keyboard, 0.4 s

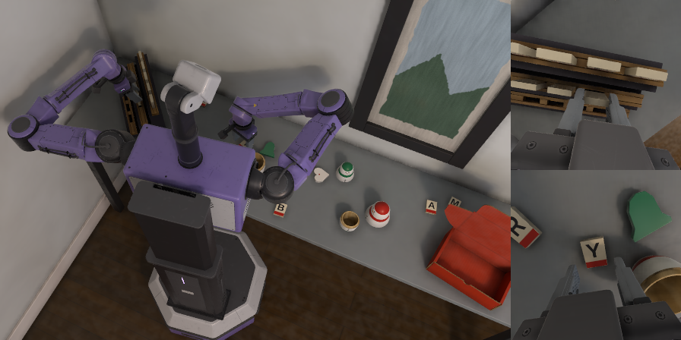R -16 1551 960, 0 100 1, 74 0 -67, 54. L -414 1467 1108, 31 95 9, 30 0 -95, 35. Base. Camera 1595, 2 88 48, 100 -2 0

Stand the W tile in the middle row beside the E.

R> f3 L> d1 f1 w1 x35
